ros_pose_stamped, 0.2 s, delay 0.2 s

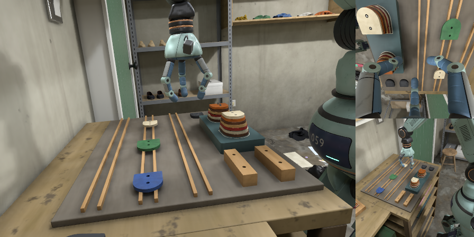R 437 -48 123, -1 1 -100, 86 -51 -2, 59, tips 0 -38 146, 33 19 146, -33 19 146. Base. Camera 525 537 229, -10 -96 -28, -99 12 -7
pose: {position: {x: 0.4366, y: -0.0479, z: 0.1232}, orientation: {x: -0.869, y: -0.494, z: 0.003, w: 0.010}}
gripper: {position: 0.0594}
thumb: {thumb_x: 0.0000, thumb_y: -0.0378, thumb_z: 0.1464}
index: {index_x: 0.0328, index_y: 0.0185, index_z: 0.1464}
middle: {middle_x: -0.0327, middle_y: 0.0187, middle_z: 0.1462}
base: {forward: 0.0000, left: 0.0000, turn_left: 0.000}

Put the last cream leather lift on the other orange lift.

pose: {position: {x: 0.5058, y: -0.1152, z: 0.1235}, orientation: {x: -0.867, y: -0.498, z: -0.001, w: 0.002}}
thumb: {thumb_x: 0.0000, thumb_y: -0.0385, thumb_z: 0.1464}
index: {index_x: 0.0332, index_y: 0.0187, index_z: 0.1460}
middle: {middle_x: -0.0328, middle_y: 0.0188, middle_z: 0.1461}
base: {forward: 0.0000, left: 0.0001, turn_left: 0.000}
